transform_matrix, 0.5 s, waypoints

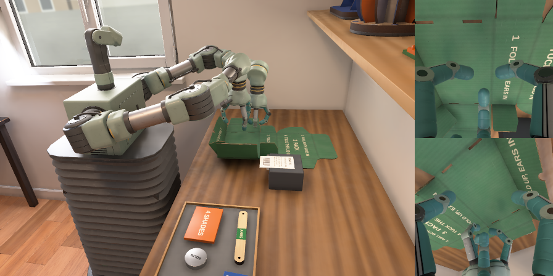R 493 151 135, -1 13 -99, -44 89 12, 89, tips 0 -53 146, 45 26 147, -45 26 146. L 556 247 71, -3 -5 -100, 87 49 -5, 35, tips 0 26 133, 21 -12 133, -22 -13 133. Base. Camera 596 -934 622, -19 87 -46, 98 18 -7
right matrix: -0.899 -0.438 -0.012 0.493 -0.436 0.891 0.130 0.151 -0.047 0.122 -0.991 0.135; gripper: 0.089; thumb: 0.000 -0.053 0.146; index: 0.045 0.026 0.147; middle: -0.045 0.026 0.146
left matrix: -0.491 0.870 -0.032 0.556 0.870 0.489 -0.054 0.247 -0.032 -0.055 -0.998 0.071; gripper: 0.035; thumb: 0.000 0.026 0.133; index: 0.021 -0.012 0.133; middle: -0.022 -0.013 0.133
base: 0.000 0.000 0.000

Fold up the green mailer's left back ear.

right matrix: -0.860 -0.511 0.001 0.496 -0.511 0.860 -0.002 0.177 0.001 -0.002 -1.000 0.031; index: 0.046 0.026 0.147; middle: -0.045 0.027 0.146
left matrix: -0.800 0.599 -0.032 0.576 0.598 0.794 -0.108 0.305 -0.039 -0.106 -0.994 0.077; gripper: 0.032; thumb: 0.000 0.024 0.133; index: 0.021 -0.012 0.132; middle: -0.020 -0.012 0.133
